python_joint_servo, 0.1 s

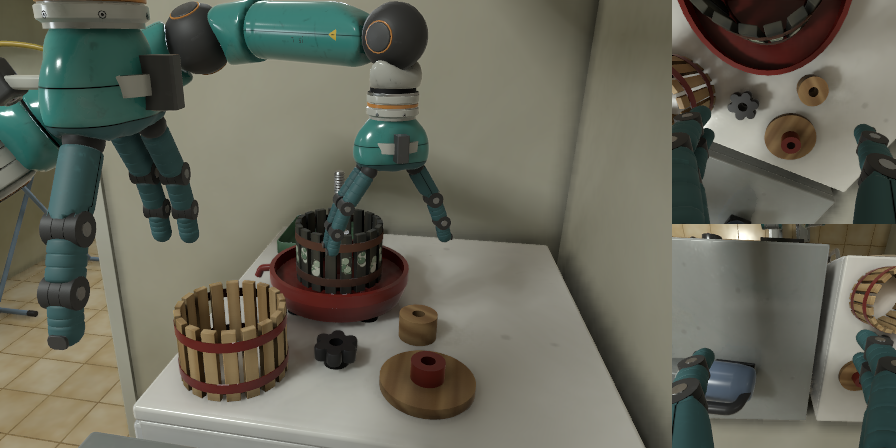R joints 147 56 -82 96 124 -98 -16, 435 -62 251, 0 0 -100, 0 100 0, 126, tips 0 -75 146, 12 74 147, -12 74 147. L joints 142 62 -110 70 -59 87 49, 607 244 158, 1 0 -100, 95 32 1, 126, tips 0 75 146, 12 -74 147, -12 -74 147. Torso joints 382. Base. Camera 605 -362 394, -10 93 -34, 99 10 0
right.servo_j([2.571, 0.982, -1.433, 1.683, 2.171, -1.718, -0.272])
right.gripper.move(0.126)
right.move_thumb(0.000, -0.075, 0.146)
right.move_index(0.012, 0.074, 0.147)
right.move_middle(-0.012, 0.074, 0.147)
left.servo_j([2.481, 1.085, -1.923, 1.224, -1.031, 1.524, 0.863])
left.gripper.move(0.126)
left.move_thumb(0.000, 0.075, 0.146)
left.move_index(0.012, -0.074, 0.147)
left.move_middle(-0.012, -0.074, 0.147)
torso.move(0.382)
base.move(0.000, 0.000, 0.000)

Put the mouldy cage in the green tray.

left.servo_j([2.539, 1.214, -1.924, 1.299, -1.050, 1.592, 0.831])
